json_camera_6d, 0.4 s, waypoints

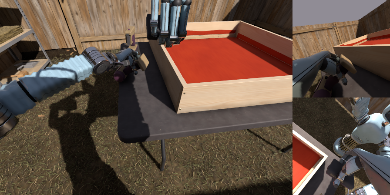R 61 -192 346, -10 16 98, 6 99 -16, 64, tips 16 47 128, 25 127 127, 7 128 127, -11 128 122, -27 124 106. L -47 -147 634, 41 57 71, -18 82 -55, 42, tips 16 -61 128, 25 -118 128, 7 -120 128, -11 -123 123, -28 -116 106. Camera 414, 0 -73 -68
{"right": {"position": [0.061, -0.192, 0.346], "rotation": [0.994, -0.043, 0.103, 0.059, 0.986, -0.157], "gripper": 0.064, "thumb": [0.016, 0.047, 0.128], "index": [0.025, 0.127, 0.127], "middle": [0.007, 0.128, 0.127], "ring": [-0.011, 0.128, 0.122], "little": [-0.027, 0.124, 0.106]}, "left": {"position": [-0.047, -0.147, 0.634], "rotation": [0.894, -0.094, -0.439, -0.182, 0.818, -0.546], "gripper": 0.042, "thumb": [0.016, -0.061, 0.128], "index": [0.025, -0.118, 0.128], "middle": [0.007, -0.120, 0.128], "ring": [-0.011, -0.123, 0.123], "little": [-0.028, -0.116, 0.106]}}

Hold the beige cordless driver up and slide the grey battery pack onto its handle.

{"right": {"position": [0.057, -0.186, 0.345], "rotation": [0.934, -0.270, 0.234, 0.287, 0.957, -0.041], "gripper": 0.049, "thumb": [0.016, 0.065, 0.128], "index": [0.024, 0.110, 0.126], "middle": [0.007, 0.119, 0.126], "ring": [-0.011, 0.124, 0.122], "little": [-0.027, 0.124, 0.106]}, "left": {"position": [-0.066, -0.187, 0.560], "rotation": [0.785, -0.234, -0.574, -0.157, 0.821, -0.549], "gripper": 0.027, "thumb": [0.017, -0.078, 0.126], "index": [0.024, -0.103, 0.125], "middle": [0.007, -0.110, 0.125], "ring": [-0.011, -0.119, 0.122], "little": [-0.028, -0.115, 0.106]}}
